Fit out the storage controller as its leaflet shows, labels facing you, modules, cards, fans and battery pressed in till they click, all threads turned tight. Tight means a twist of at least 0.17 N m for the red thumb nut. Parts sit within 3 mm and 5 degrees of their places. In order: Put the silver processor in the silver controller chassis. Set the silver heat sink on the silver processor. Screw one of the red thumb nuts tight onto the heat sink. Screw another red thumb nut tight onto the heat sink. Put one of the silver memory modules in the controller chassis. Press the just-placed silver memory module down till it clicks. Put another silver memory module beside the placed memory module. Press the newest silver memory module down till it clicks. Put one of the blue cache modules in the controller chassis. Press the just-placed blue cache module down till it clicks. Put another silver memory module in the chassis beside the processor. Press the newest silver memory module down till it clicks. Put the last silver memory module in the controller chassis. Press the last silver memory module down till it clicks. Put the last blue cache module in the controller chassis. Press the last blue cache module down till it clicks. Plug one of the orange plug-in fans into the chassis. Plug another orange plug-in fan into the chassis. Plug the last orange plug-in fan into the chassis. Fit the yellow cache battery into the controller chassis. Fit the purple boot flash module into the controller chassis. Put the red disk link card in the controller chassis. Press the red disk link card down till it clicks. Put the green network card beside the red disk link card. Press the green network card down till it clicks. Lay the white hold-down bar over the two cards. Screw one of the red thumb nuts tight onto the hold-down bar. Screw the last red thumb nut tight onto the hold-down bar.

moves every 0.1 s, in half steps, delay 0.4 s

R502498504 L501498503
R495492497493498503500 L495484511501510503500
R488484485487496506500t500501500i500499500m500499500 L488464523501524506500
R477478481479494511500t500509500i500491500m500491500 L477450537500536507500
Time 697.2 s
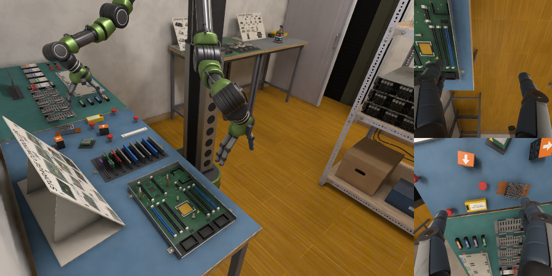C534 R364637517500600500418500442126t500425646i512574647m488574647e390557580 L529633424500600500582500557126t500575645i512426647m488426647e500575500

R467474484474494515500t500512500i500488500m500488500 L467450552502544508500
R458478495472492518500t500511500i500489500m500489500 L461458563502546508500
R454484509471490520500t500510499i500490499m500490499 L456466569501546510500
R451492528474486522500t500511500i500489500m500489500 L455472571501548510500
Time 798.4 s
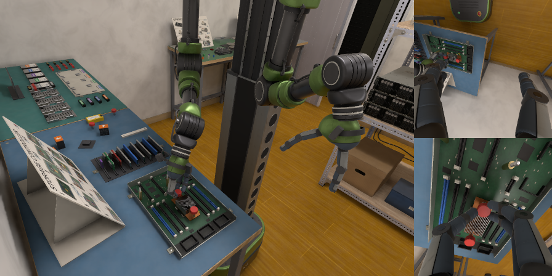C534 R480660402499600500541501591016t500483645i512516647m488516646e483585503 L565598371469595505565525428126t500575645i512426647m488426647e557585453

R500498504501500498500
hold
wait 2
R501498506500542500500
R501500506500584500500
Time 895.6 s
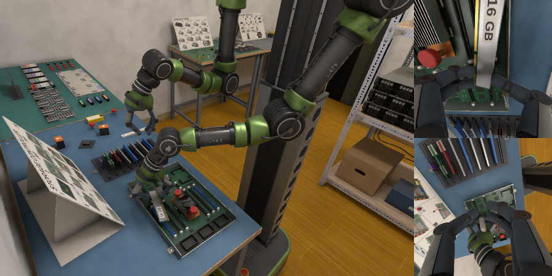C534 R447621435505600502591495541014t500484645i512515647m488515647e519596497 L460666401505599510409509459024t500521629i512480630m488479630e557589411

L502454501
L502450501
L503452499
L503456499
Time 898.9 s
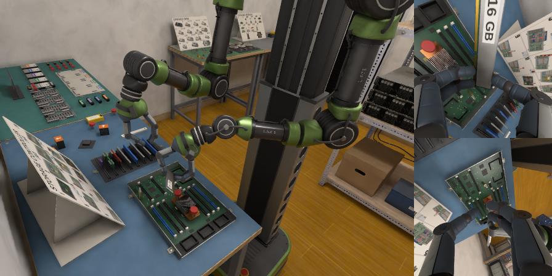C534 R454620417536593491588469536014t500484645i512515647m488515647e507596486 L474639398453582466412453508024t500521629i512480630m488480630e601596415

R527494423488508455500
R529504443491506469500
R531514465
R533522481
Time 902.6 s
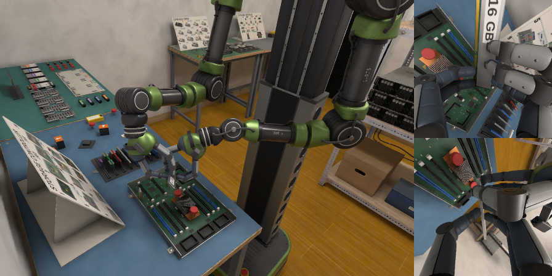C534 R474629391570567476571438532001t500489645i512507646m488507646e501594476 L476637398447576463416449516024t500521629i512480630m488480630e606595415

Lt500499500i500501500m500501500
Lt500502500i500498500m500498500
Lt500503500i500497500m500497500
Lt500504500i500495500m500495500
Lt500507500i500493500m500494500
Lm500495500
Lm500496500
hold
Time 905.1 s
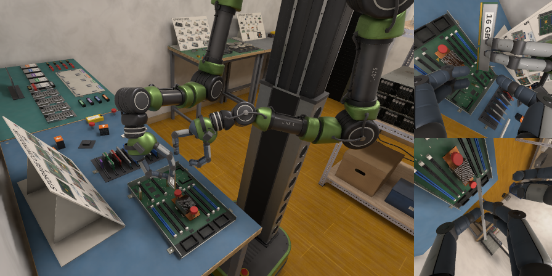C534 R474629390570567476571438532001t500490644i512507646m488507646e501594476 L484626403447576463416449516041t500530629i512471630m488471630e614594413

hold
Rt500513494i500487494
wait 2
R501498498501494510500
R498498496500488519500
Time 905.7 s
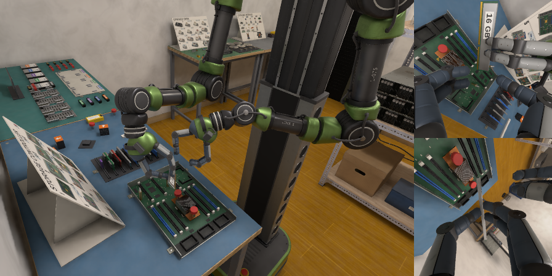C534 R474629391570567476571438532001t500490644i512507646m488507646e501594476 L484626404447576463416449516041t500530629i512471630m488471630e614594413

R495498492500484526500
R491498487502484527500
R487500483502482530500
R484502480502482530500 L501500498502498501500
R481504478502482530500 L507506481508488498500
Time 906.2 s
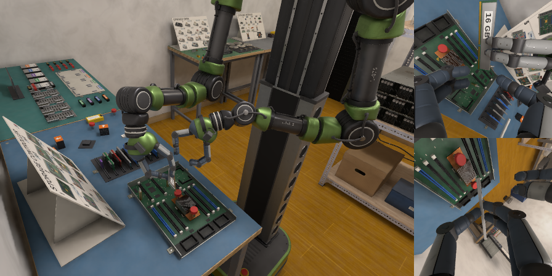C534 R474629390567571478574442535001t500489644i512507646m488507646e502594476 L484626404447576463416449516041t500530629i512471630m488471630e614594413

R480506476502482527500 L515514462518476495500
R480508476501482529500 L520520449524466492500
R482512477501484529500 L522522446529460492500
R485516479501484529500 L524520447529458492500
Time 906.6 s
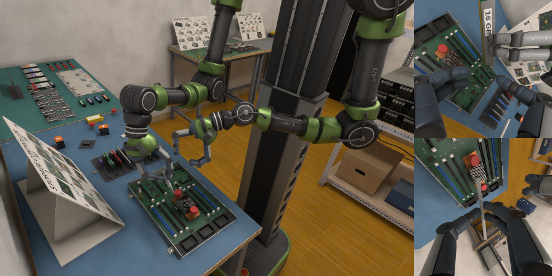C534 R471630387556582485578454542001t500489644i512507646m488507646e502593473 L484626403447576463416449516041t500530629i512471630m488471630e614594413

R488518481501482529500 L525520449529458492500
R494522487502482530500 L525518452529458492500
R499524490502482530500 L524518454529458495500
R505528496502482530500 L523516456529458495500
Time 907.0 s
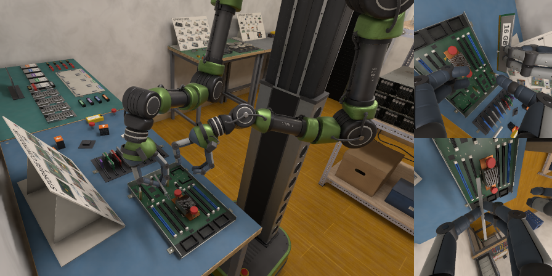C534 R468631383544590491580466549001t500489644i512507646m488507646e501592470 L487630395456583465413451493041t500530629i512471630m488471630e613594414

R510532499502484527500 L524514458528458496500
R515534507501486522500 L522512462528458496500
R521536511501490517500 L522512464527456498500
R525536516 L520512465527456498500
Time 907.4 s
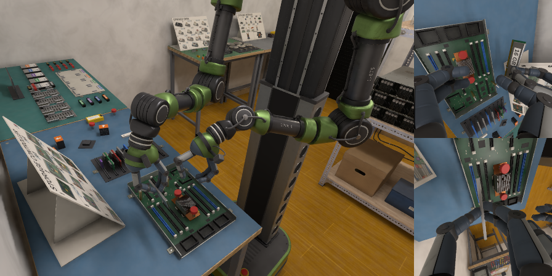C534 R466635381529596495579479557001t500489644i512507646m488507646e503592469 L491633387467590471416458465041t500530629i512471630m488471630e611595416

R528538520 L519510467526456500500
R528538523499498502500 L517510468526456500500
R530536524 L516508470524456499500
R530532524 L515508472524456499500
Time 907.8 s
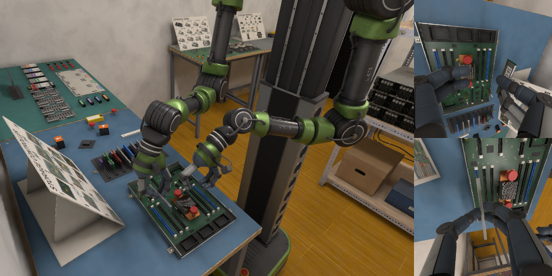C534 R468641382518598498577488563001t500489644i512507646m488507646e506593472 L495635381474594479427467440041t500530629i512471630m488471630e608595417

R530530524 L514506474523456501500
R527526522 L514506474525456502500
R523522519 L513504475525456502500
R518516513 L512504474523454501500
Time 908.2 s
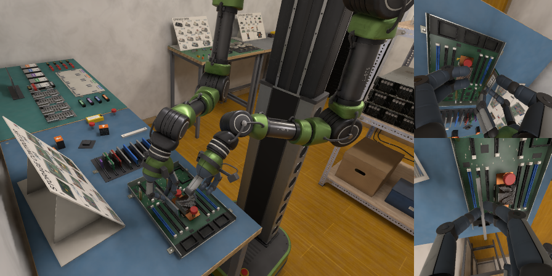C534 R473647385516599498576489563001t500489644i512507646m488507646e509595477 L498637376478597487444477420041t500530629i512471630m488471630e604596417

R512512510 L510502476523454501500
R508522505 L508502476522454502500
R504532505 L509500478521454501500
R502536504 L507500478521454501500
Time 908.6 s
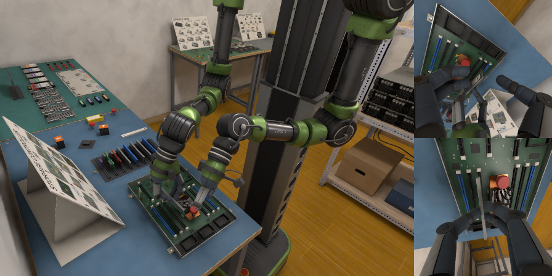C534 R477652388516599498576489563001t500489644i512507646m488507646e511595481 L500638372479598496466489407041t500530629i512471630m488471630e600596417

R501530503 L507498478521454501500
L507498478521454501500
R500508500 L507498478519454500500
L507498478517452499500
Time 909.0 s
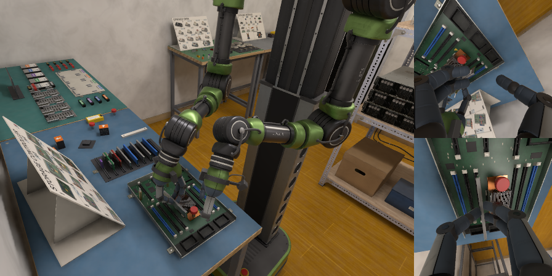C534 R478656389516599498576489563001t500489644i512507646m488507646e511596483 L501639368478598503491501400041t500530629i512471630m488471630e595596416

L504496479517452499500
L504496479517452499500
L504494479517452499500
L506494480517452496500
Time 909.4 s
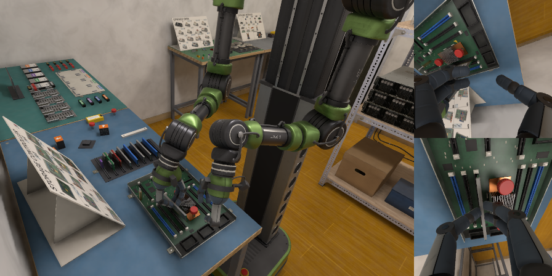C534 R478659389516599498576489563001t500489644i512507646m488507646e511596483 L502639364476597508517512402041t500530629i512471630m488471630e590596414

L506494480514454497500
L504494486511466497500
hold
hold
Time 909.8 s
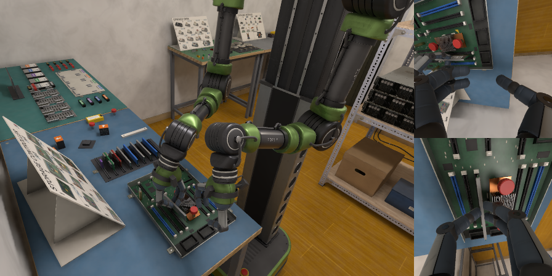C534 R478659389516599498576489563001t500489644i512507646m488507646e511596482 L503638361474596511542521412041t500530629i512471630m488471630e585596411

hold
L502500501
hold
Lt500502502i500498502m500498502
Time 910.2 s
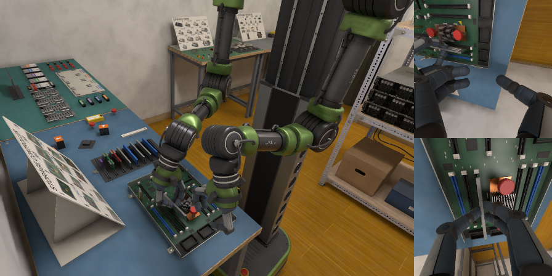C534 R478659389516599498576489563001t500489644i512507646m488507646e511596483 L503638358473596512558526422041t500530629i512471630m488471630e582596408

Ri500486493 Lt500512510i500489510m500489510
Lt500528517i500472517m500472517
Lt500538514i500466515m500465515
Lt500533507i500470508m500470508
hold
Lt500509499i500489499m500489499
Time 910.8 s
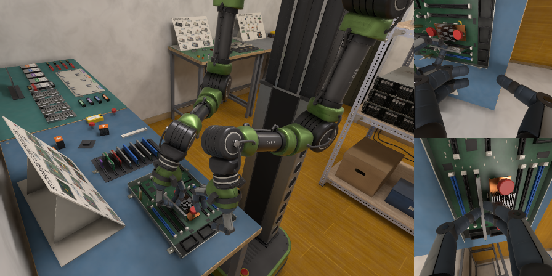C534 R478659389516599498576489563001t500489644i512507646m488507646e511596483 L503638358473596512558526423047t500533632i512468633m488469633e581596408

Lm500494499
hold
R501498503498502503500
R502496504493504507500
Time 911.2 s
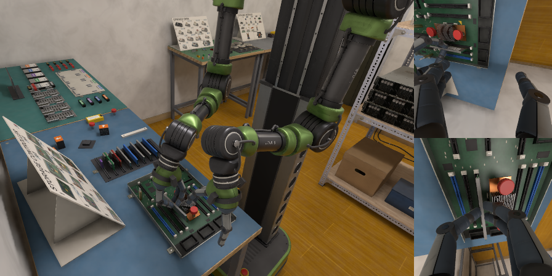C534 R478659389516599498576489563001t500489644i512507646m488507646e511596483 L503638358473596512558526423123t500572646i512432648m488432648e581596408

R503498502490504508500
R503500502
R502506501
R502512501
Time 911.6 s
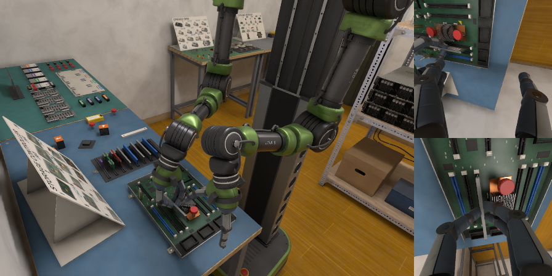C534 R478659389515599497577490563001t500489644i512507646m488507646e511596483 L503638358473596512558526423126t500575646i512426647m488426647e581596408

R502516501
R500516500
R502514501
R501512503
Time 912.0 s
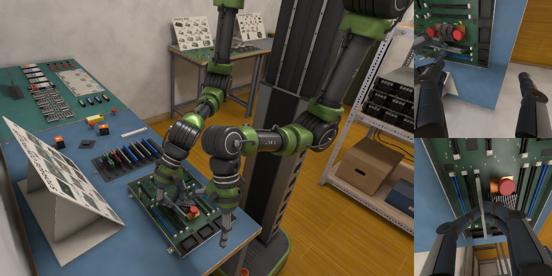C534 R478659389513599493578494562001t500489644i512507646m488507646e513596485 L503638358473596512558526423126t500575646i512426647m488426647e581596408

hold
L502498501
hold
hold
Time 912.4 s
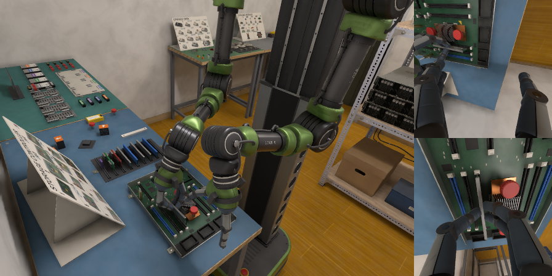C534 R478662389512599494578494562000t500489644i512507646m488507646e512596485 L503638358473596512558526423126t500575646i512426647m488426647e581595408

R503510499
R503512499
R503514502
hold
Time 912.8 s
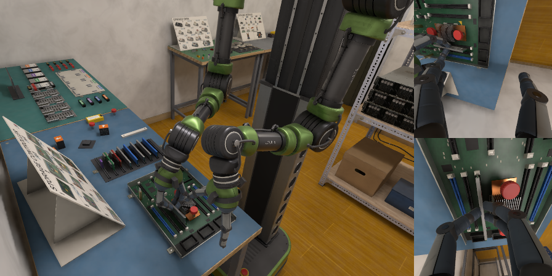C534 R478662389512599493578495562000t500490644i512507646m488507646e512596485 L503638358473596512558526423126t500575646i512426647m488426647e581595408

R503512502
hold
hold
R503514502
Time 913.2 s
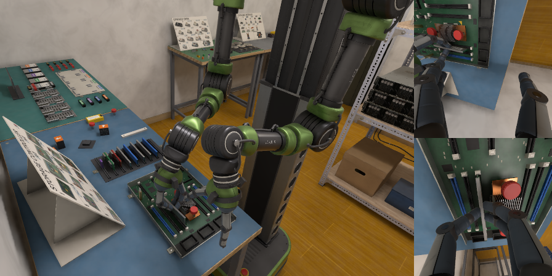C534 R477662389512599493578495562000t500490644i512507646m488507646e512596485 L503638359473596512558526423126t500575646i512426647m488426647e581595408

R505516503
hold
hold
R505508503t500509497i500490496m500492497
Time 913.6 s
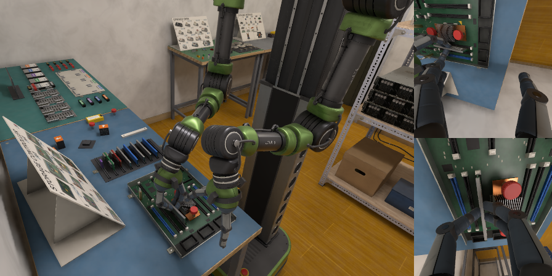C534 R477662389512599493578495562000t500490644i512507646m488507646e512596485 L503638358473596512558526423126t500575646i512426647m488426647e581595408

R503504502t500503499i500496499m500497499
R503500502t500499500i500501500m500501500
R503494502t500498500i500502500m500502500
R503472502t500498500i500503500m500503500
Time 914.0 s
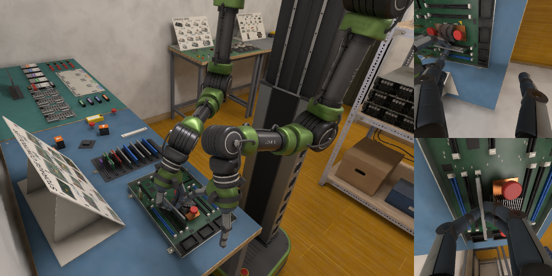C534 R477663389512599493578495562000t500490644i512507646m488507646e512596485 L503638358473596512558526423126t500575646i512426647m488426647e581595408

R500446507502502501500
R485428528503506502500
R468428555505510503500i500503500m500503500 L497500508
R449442581507512504500i500503500 L475510536
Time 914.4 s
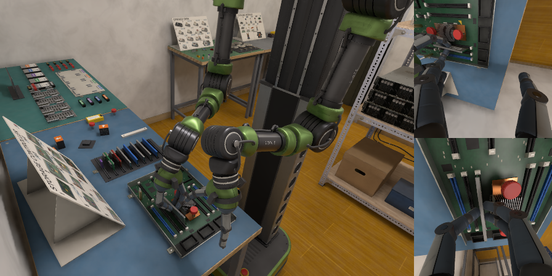C534 R478662389513599493578494562005t500487645i512509646m488509646e512596485 L503638358473596512558526423126t500575646i512426647m488426647e581596408

R435460599508514503500t500499501i500503501m500503501 L450520568
R429474609508514503500 L429530595
R426482614507514504500 L418534607
R426484614508514505500i500501500 L414536614
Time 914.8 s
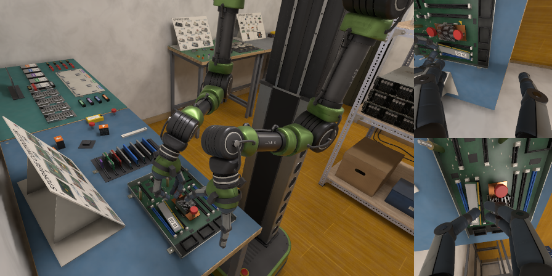C534 R474652394511599494580494559008t500486645i512511646m488511646e513596487 L503638359473596512558526423126t500575646i512426647m488426647e581596408

R428486615508514505500 L413536615
R428486615508514505500 L413534615
R427486612508514505500 L414534614
R429486609508514505500 L420534608
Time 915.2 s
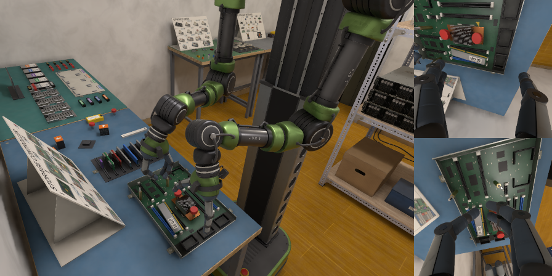C534 R463648411509600497585494553012t500485646i512513647m488514647e516596495 L491643373473596511558525423126t500575646i512426647m488426647e578595409

R434486600508514505500 L429530597
R454490573 L451520566
L475510536
hold
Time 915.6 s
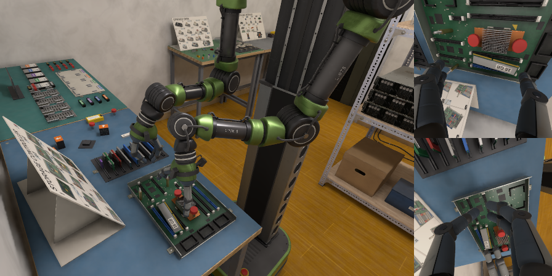C534 R450645429507600501589494546012t500485646i512514647m488514647e520596499 L477649391473596511558525423126t500575646i512426647m488426647e568593411

hold
hold
hold
hold
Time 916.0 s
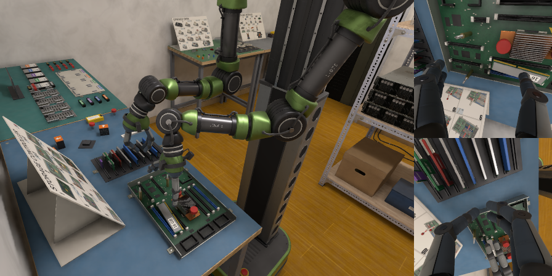C534 R442644440505600503591494541012t500485646i512514647m488514647e522596499 L468652401473596511558525423126t500575646i512426647m488426647e560590413

hold
L503498499
hold
hold
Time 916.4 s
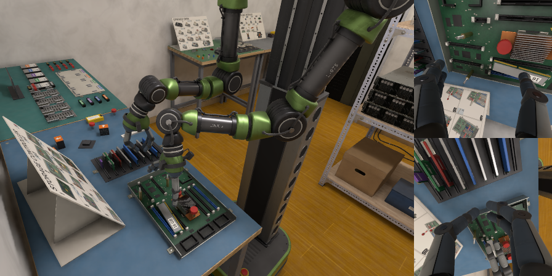C534 R442644440505600504591494541012t500485646i512514647m488514647e522596499 L468652401473596512558526423126t500575646i512426647m488426647e559590413

hold
hold
hold
hold
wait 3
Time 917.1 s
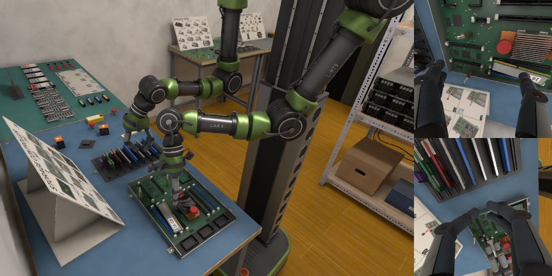C534 R442644440505600504591494541012t500485646i512514647m488514647e522596499 L468652401473596512558526423126t500575646i512426647m488426647e560590413

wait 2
L502492497497512498500t500491500i500509500m500509500
L503484495492522497500t500488500i500512500m500512500
L505480489489530495500t500489500
L508482484489534495500t500490499i500510499m500510499
L510488480489536495500t500489499i500510499m500510499
L512494477489536495500t500489500i500511500m500511500
L512498477489536495500t500488500i500512500m500512500
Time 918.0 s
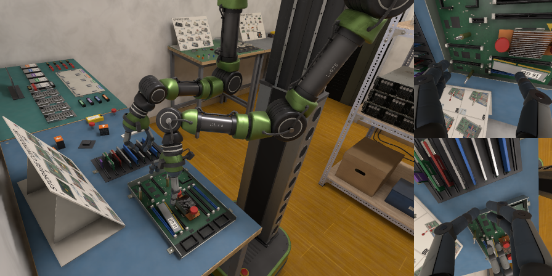C534 R442644440505600504591494541012t500485646i512514647m488514647e522596499 L469651401475596511553523418113t500566646i512436647m488435647e560590413

L510502476492536495500t500487497i500513497m500513497
L510504476492536495500t500488494i500512494m500512494
L510506476492536495500t500487488i500513488m500513488
L512506477492536495500t500488486i500512486m500512486
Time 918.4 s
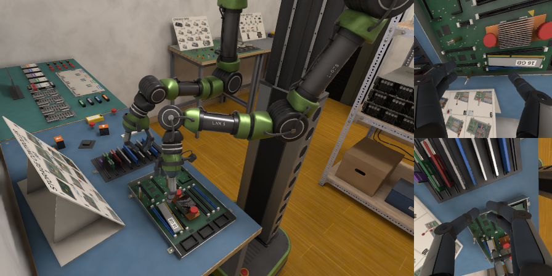C534 R442644440505600504591494541012t500485646i512514647m488514647e522596499 L470649397480597510536517408090t500554645i512447647m488447647e561591413

L512506477492536495500t500489490i500511490m500511490
L512508477492536495500t500495497i500501499m500501499
L510508476493536496500t500499499i500500499m500500499
L509508478494536494500t500496499i500504499m500504499
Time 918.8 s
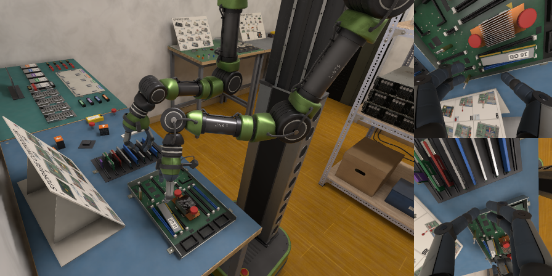C534 R442644440505600504591494541012t500485646i512514647m488514647e522596499 L471650394485599509517511402057t500538638i512464639m488464639e563591413

L509508478494536494500t500496498i500500499m500500499
L509508478494536494500t500494497i500501499m500501499
L512510477494536494500t500498499i500502499m500502499
L511510479494536494500t500497499i500504498m500504498
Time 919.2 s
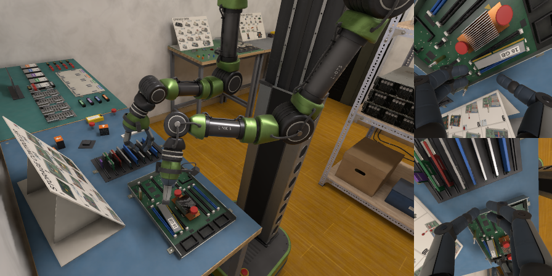C534 R442644440505600504591494541012t500485646i512514647m488514647e522596499 L473651390490599508497507400045t500531631i512469633m488469633e565592412

L511510479496536495500t500500501i500501499m500501499
L509508478497536493500t500498499i500502499m500502499
L510508476497536493500t500501501i500501501m500501501
L509508478497536493500i500502500m500502500
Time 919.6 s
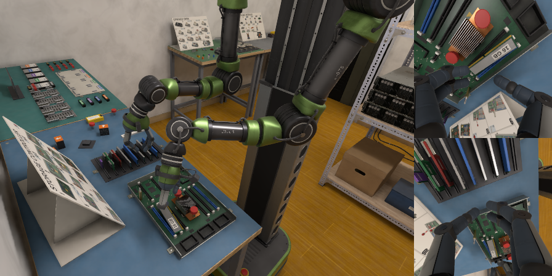C534 R442644440505600504591494541012t500485646i512514647m488514647e522596499 L475653386496600506477505403037t500526629i512471631m488471631e567593411

L511510479497536493500
L511510479497536493500
L511510479498536492500
L509510478500536493500
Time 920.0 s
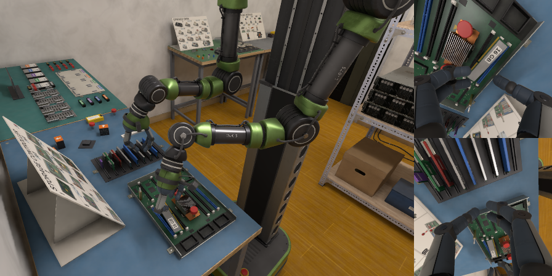C534 R442644440505600504591494541012t500485646i512514647m488514647e522596499 L476655382501600505458505409035t500525629i512474630m488474630e568593411

L510508476500536493500
L509508478500536493500
L510510476500536493500
L511510479503536492500
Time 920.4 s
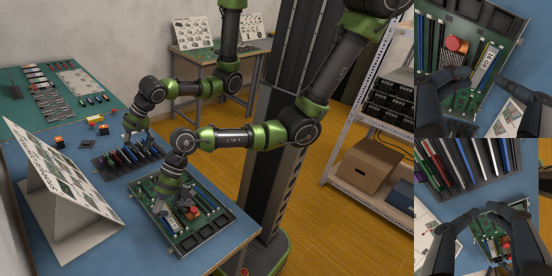C534 R442644440505600504591494541012t500485646i512514647m488514647e522596499 L478657379506600503441506420034t500526630i512475630m488475630e569593410

L510508480503536492500
L507506485
L505502492499514497500
hold
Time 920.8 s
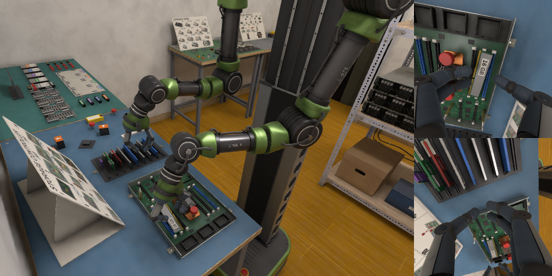C534 R442644440505600504591494541012t500485646i512514647m488514647e522596499 L479658375511599502426509433034t500526630i512475630m488475630e569593409

L503498499500502500500
hold
hold
hold
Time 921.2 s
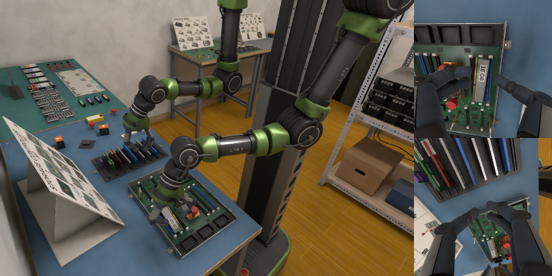C534 R442644440505600504591494541012t500485646i512514647m488514647e522596499 L480659373514599501418512444034t500526630i512475630m488475630e569593408

L505514503501502506500
L511530505501504510500
L513544506
L511546505501502506500
L506542502
L504534500
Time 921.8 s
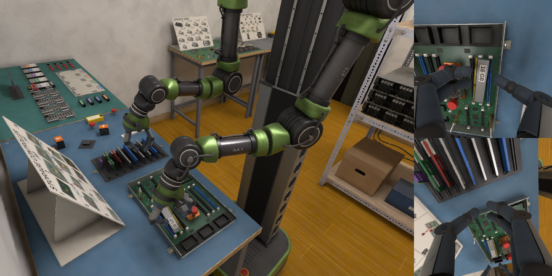C534 R442644440505600504591494541012t500485646i512514647m488514647e522596499 L480660373513599501418512444034t500526630i512475630m488475630e569593408

L504526500
L503518502
hold
R503498502
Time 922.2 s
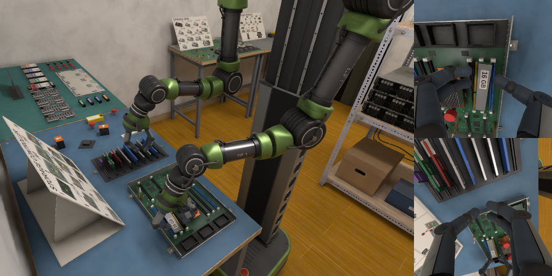C534 R442644440505600504591494541012t500485646i512514647m488514647e522596499 L482667373510600501417509446034t500526630i512475630m488475630e572594408

Lm500499501
L504502500
Lm500498501
hold
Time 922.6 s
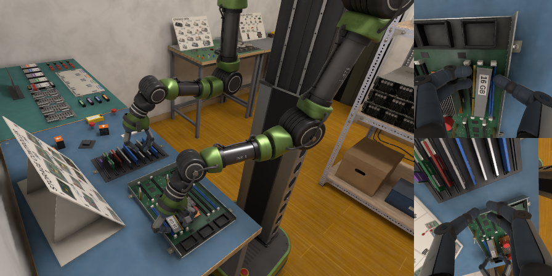C534 R442644440505600504591494541012t500485646i512514647m488514647e522596499 L482670373510600502417509445034t500526630i512475630m488475630e571594408

hold
L503502499
L500502500
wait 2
Lt500501500
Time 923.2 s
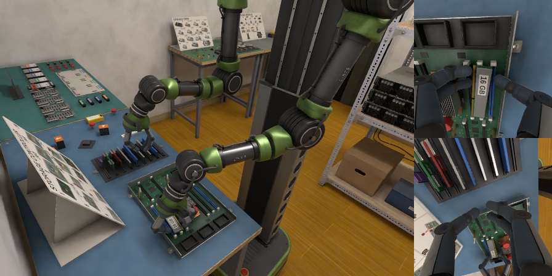C534 R442644440505600504591494541012t500485646i512514647m488514647e523596500 L481670373510599502417510445034t500526630i512475630m488475631e571594408

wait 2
Lt500495500i500505500m500505500
L503498499
Lm500505500
Lt500495500i500505500m500505500
Lt500499500i500500501m500501500
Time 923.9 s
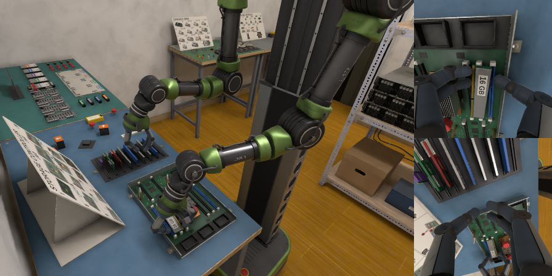C534 R442644440505600504591494541012t500485646i512514647m488514647e523596500 L481671373510599502417509446034t500526629i512475630m488474631e570593408

Lt500498499i500501500m500502499
Lt500497497i500502498m500502498
Lt500497498
L502500501t500496498i500504498m500504498
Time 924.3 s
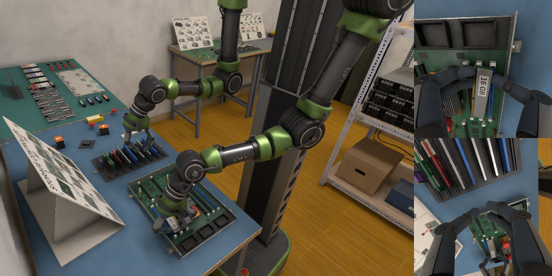C534 R442644440505600504591494541012t500485646i512514647m488514647e523596500 L481670373510600502417509446025t500521630i512479631m488479631e571594408

Lt500496499
Lt500495499m500505499
hold
hold
